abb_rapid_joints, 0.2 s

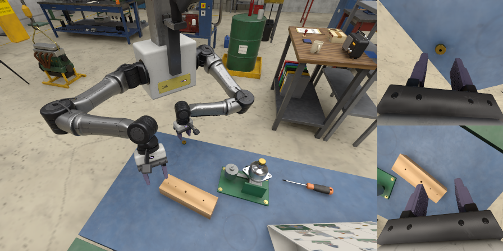R joints 98 58 -92 106 -106 80 59, 575 -330 252, 41 -7 -91, -17 -99 0, 51. L joints 70 5 -92 116 -110 95 112, 308 -76 75, 0 0 -100, 2 -100 0, 44. Torso joints 350. Base. Camera 909 -386 787, -63 36 -69, 51 86 -2
T_ROB_R: MoveAbsJ [97.9,58.1,-92.1,105.7,-105.8,80.1,58.8], vmax, fine, tool0;
T_ROB_R: g_MoveTo 50.7;
T_ROB_L: MoveAbsJ [70.2,5.5,-92.1,116.5,-109.7,95.4,111.8], vmax, fine, tool0;
T_ROB_L: g_MoveTo 43.6;
Set_torso [349.8];
Set_base [0.0,0.0,0.0];

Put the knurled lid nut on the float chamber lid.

T_ROB_L: MoveAbsJ [69.9,5.3,-92.8,116.1,-110.1,94.9,111.9], vmax, fine, tool0;
